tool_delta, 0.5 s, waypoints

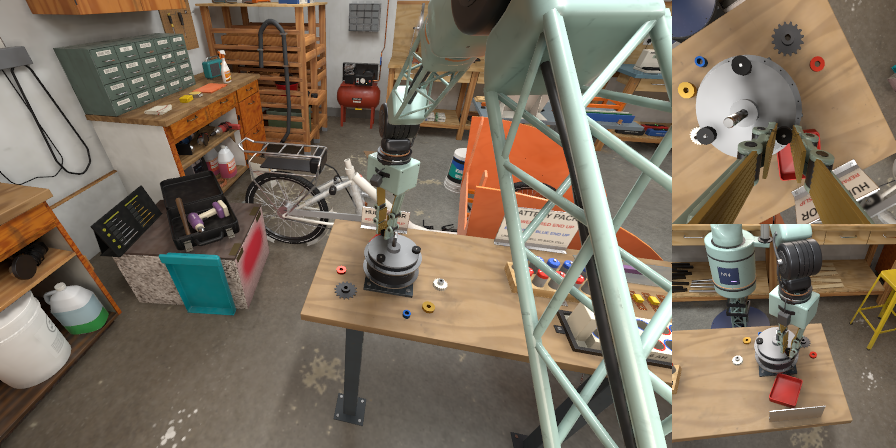R 154 585 746, 0 100 0, -63 0 77, 23. Base. Camera 732, 0 60 80, 100 0 0

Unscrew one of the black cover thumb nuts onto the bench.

R500500496500500418477 B500499500
